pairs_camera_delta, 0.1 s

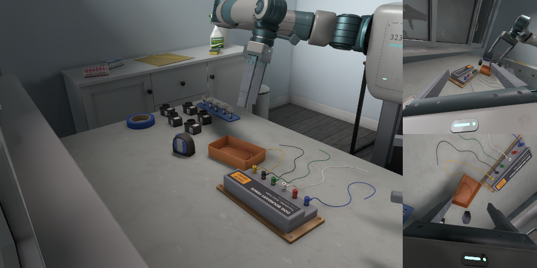R 137 -97 954, -21 94 25, -39 16 -91, 110. L 381 64 622, -88 -10 46, 38 -72 58, 128. Camera 515, -4 -90 -43

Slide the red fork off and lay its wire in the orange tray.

done
